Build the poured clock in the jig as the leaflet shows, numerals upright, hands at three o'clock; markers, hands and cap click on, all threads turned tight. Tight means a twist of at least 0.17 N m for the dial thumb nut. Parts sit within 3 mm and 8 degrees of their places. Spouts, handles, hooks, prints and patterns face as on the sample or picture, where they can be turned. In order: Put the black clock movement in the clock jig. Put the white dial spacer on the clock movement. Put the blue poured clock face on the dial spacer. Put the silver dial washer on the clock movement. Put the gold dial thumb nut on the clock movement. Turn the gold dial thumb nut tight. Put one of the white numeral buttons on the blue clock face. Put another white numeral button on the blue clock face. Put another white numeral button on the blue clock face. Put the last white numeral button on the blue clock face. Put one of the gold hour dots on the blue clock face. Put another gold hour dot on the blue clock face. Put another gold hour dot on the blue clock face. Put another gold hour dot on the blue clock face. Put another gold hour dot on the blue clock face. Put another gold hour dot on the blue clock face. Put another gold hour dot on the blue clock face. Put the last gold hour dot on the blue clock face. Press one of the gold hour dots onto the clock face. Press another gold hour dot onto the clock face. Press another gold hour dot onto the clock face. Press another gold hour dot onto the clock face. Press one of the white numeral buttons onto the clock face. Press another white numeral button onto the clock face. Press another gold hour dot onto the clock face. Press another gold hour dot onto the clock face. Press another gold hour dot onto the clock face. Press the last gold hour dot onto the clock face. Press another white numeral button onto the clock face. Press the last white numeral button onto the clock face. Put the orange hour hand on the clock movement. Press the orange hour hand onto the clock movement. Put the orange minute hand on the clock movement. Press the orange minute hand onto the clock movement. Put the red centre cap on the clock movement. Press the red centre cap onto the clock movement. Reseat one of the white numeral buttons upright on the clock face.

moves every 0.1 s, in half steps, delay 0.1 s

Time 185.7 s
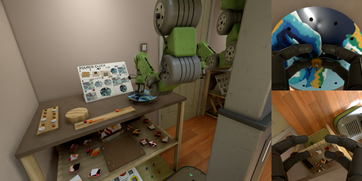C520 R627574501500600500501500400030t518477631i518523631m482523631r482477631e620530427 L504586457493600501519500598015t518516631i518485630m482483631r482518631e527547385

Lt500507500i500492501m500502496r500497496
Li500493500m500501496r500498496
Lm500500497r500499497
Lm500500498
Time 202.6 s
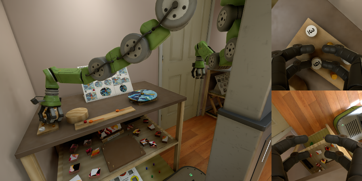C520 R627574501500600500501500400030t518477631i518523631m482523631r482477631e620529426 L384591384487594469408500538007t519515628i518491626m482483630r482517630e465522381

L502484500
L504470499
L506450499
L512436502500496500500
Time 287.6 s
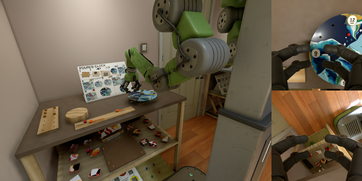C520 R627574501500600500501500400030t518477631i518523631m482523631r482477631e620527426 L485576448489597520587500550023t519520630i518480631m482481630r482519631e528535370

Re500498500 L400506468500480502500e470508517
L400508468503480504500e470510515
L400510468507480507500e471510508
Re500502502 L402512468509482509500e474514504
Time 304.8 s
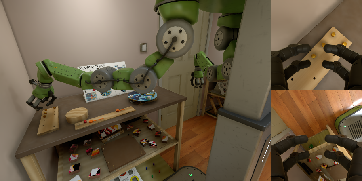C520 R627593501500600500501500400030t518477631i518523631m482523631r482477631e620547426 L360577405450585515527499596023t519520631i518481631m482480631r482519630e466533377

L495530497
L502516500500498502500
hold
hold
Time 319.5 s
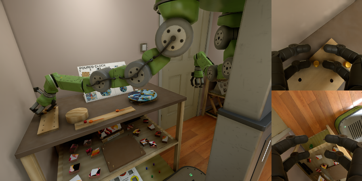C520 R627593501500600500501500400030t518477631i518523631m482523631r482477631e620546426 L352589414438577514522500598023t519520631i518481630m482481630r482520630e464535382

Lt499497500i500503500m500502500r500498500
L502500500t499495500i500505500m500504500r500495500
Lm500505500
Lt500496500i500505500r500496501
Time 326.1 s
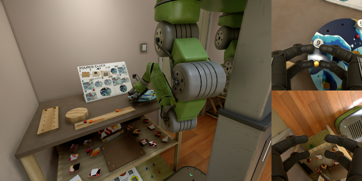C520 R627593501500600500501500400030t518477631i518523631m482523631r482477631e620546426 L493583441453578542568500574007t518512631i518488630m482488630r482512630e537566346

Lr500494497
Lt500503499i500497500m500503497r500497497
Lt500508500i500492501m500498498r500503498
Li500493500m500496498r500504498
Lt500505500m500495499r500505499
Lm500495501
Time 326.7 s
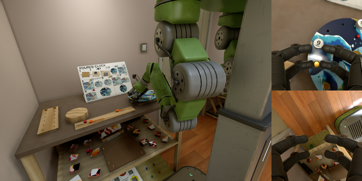C520 R627593501500600500501500400030t518477631i518523631m482523631r482477631e620546426 L493583441453578542568501574019t518518631i518483631m482486629r482515629e537566346

Lm500496502r500504502
L500496498m500497502
L500486498
L502470498
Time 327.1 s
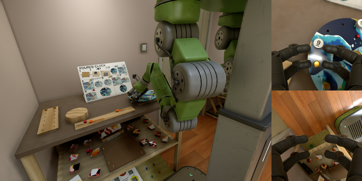C520 R627593501500600500501500400030t518477631i518523631m482523631r482477631e620546426 L493583441453578542568501574023t518519631i518481630m482482630r482519630e537566346

L502448498
L498432498
L484422498497496496500
L464424499495490493500
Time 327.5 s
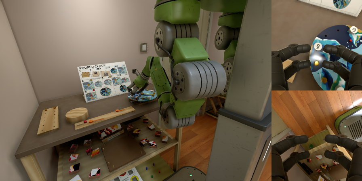C520 R627593501500600500501500400030t518477631i518523631m482523631r482477631e620546426 L493573441453578542568500574023t518520631i518481630m482481630r482520630e536564350

L433444498490482487500
L406468496487476482500e468462586
L392484492487474482500
L388490493490476487500
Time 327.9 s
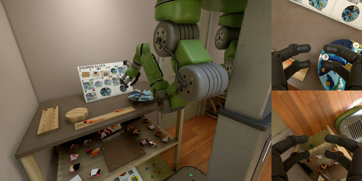C520 R627593501500600500501500400030t518477631i518523631m482523631r482477631e620546426 L483561441456583534560500580023t518519631i518481630m482481630r482520630e531556366

L391498490495482495500
L393502490502488502500
L393506490508494511500
L393510490509498519500
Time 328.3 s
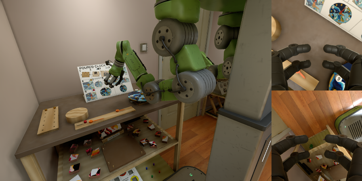C520 R627593501500600500501500400030t518477631i518523631m482523631r482477631e620546426 L456560439459588522547500588023t518519631i518481630m482481630r482520630e521550376

L394514492511500523500
Re502500500 L394514492512502525500e470536502
L394514492511502523500e470530500
Re500502502 L395514489511500521500e466522501
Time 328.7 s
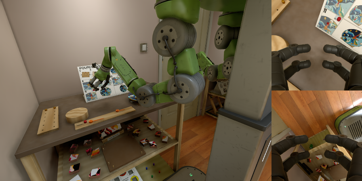C520 R627593501500600500501500400030t518477631i518523631m482523631r482477631e620546426 L435562437449582527546499589023t518519631i518481630m482481630r482520630e513556378

L395512489509498519500
L394512492507494517500
L394514494506492513500
L394514494504490512500
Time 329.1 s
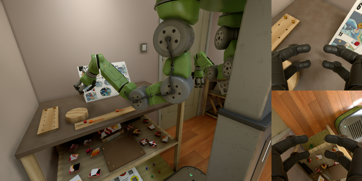C520 R627593501500600500501500400030t518477631i518523631m482523631r482477631e620546426 L408565435438572531545500590023t518519631i518481630m482481630r482520630e504558379

L394512492503488508500
L394512492501486506500
L394512494501486504500
L396512495500484502500
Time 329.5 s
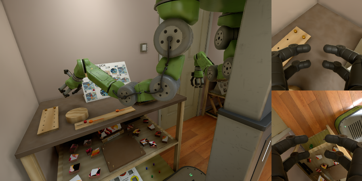C520 R627593501500600500501500400030t518477631i518523631m482523631r482477631e620546426 L384568433433569527537500593023t518519631i518481630m482481630r482520630e490553383

L398514493500484500500
L406520494498486500500
L431532496498488502500
L460542500
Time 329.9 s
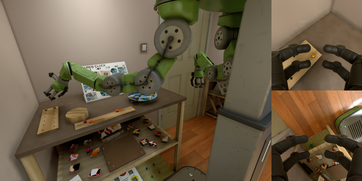C520 R627593501500600500501500400030t518477631i518523631m482523631r482477631e620546426 L362572431431570519526500597023t518519631i518481630m482481630r482520630e474541387

L482544501500498502500
L494536503
L502520502
L504506501500500502500
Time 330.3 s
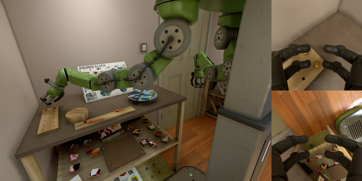C520 R627593501500600500501500400030t518477631i518523631m482523631r482477631e620546426 L355580430430570516522500598023t518519631i518481630m482481630r482520630e470538389

hold
hold
hold
hold
L504498501
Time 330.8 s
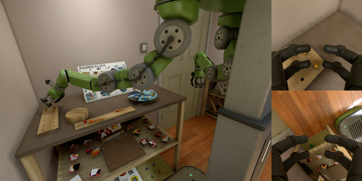C520 R627593501500600500501500400030t518477631i518523631m482523631r482477631e620546426 L355581431430569516522500598023t518519631i518481630m482481630r482520630e470539389

hold
L504496499
hold
hold
L502508498
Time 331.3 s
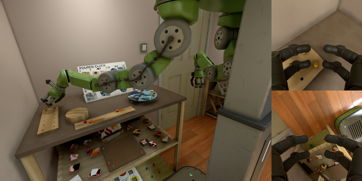C520 R627593501500600500501500400030t518477631i518523631m482523631r482477631e620546426 L356581431430569516522500597023t518519631i518481630m482481630r482520630e470539389

L502520498
L502524498
L502522500
L502520500
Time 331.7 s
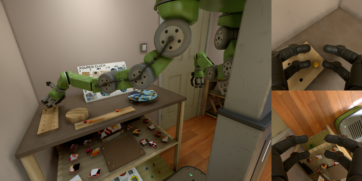C520 R627593501500600500501500400030t518477631i518523631m482523631r482477631e620546426 L356585431430569516522500597023t518519631i518481630m482481630r482520630e470540389

L504516499
L504508497
hold
hold
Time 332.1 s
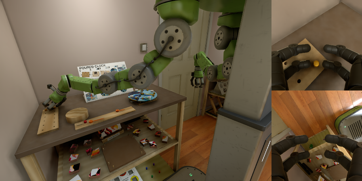C520 R627593501500600500501500400030t518477631i518523631m482523631r482477631e620546426 L356589431430569516522500597023t518519631i518481630m482481630r482520630e470541389

L502498500t500496500i500503500m500502500r500498500
Lt500494500i500505500m500504500r500496500
hold
Lt500496500i500505500m500504500r500496500
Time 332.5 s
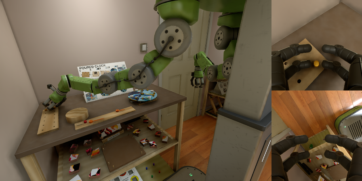C520 R627593501500600500501500400030t518477631i518523631m482523631r482477631e620546426 L356589431430569516522500597016t518515631i518484630m482483630r482517630e470541389

Lm500504500r500496500
Lt500502500i500501500m500501500r500499500
Lt500496497i500508496m500508496r500492496
Lt500490493i500517489m500517490r500483490
Lt500484489i500523483m500523484r500477484
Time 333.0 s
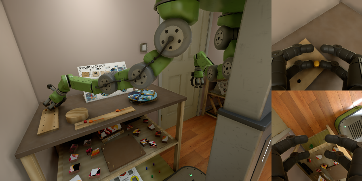C520 R627593501500600500501500400030t518477631i518523631m482523631r482477631e620546426 L356589431430569516522500597010t518513630i518488630m482487630r482514630e470541389

Lt500490494i500515490m500520487r500480487
L502494498t500504504i500493505m500500502r500499502
L502484498t500505505i500492505
L502470500t500505504m500500502
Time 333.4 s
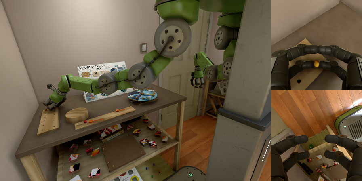C520 R627593501500600500501500400030t518477631i518523631m482523631r482477631e620546426 L356589431430569516522500597000t518507627i518495626m482488629r482512629e470541389

L504452499m500501501r500499501
L510438500m500502500
L535442505497502492500
L562456511496504486500r500498499
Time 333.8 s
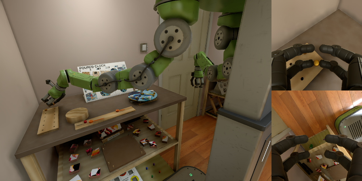C520 R627593501500600500501500400030t518477631i518523631m482523631r482477631e620546426 L356580431430569516522500598008t518512631i518488630m482487632r482513632e471539389

L585478516495504482500
L598494520495504479500m500503498r500497498e539520506
L602502521495506479500e537520507
L602504521495506479500r500497498e537518507
